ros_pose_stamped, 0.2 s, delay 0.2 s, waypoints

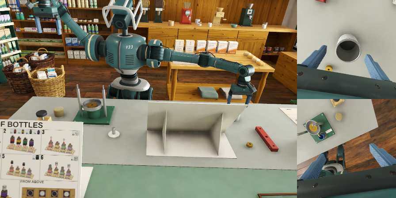R 373 -303 464, 0 0 -100, 0 -100 0, 110. L 218 751 100, 1 0 -100, 23 -97 0, 94. Base. Camera 1364 476 688, -86 -19 -47, -24 97 3
right_pose: {position: {x: 0.3730, y: -0.3028, z: 0.4642}, orientation: {x: -1.000, y: 0.000, z: 0.000, w: 0.000}}
right_gripper: {position: 0.1100}
left_pose: {position: {x: 0.2177, y: 0.7507, z: 0.0997}, orientation: {x: 0.993, y: 0.114, z: 0.006, w: 0.001}}
left_gripper: {position: 0.0941}
base: {forward: 0.0000, left: 0.0000, turn_left: 0.000}

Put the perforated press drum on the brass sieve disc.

right_pose: {position: {x: 0.3733, y: -0.3029, z: 0.4652}, orientation: {x: -1.000, y: 0.000, z: 0.000, w: 0.000}}
left_pose: {position: {x: 0.2172, y: 0.7444, z: 0.0677}, orientation: {x: 0.993, y: 0.114, z: 0.006, w: 0.001}}
left_gripper: {position: 0.0541}
base: {forward: -0.0001, left: -0.0002, turn_left: 0.000}
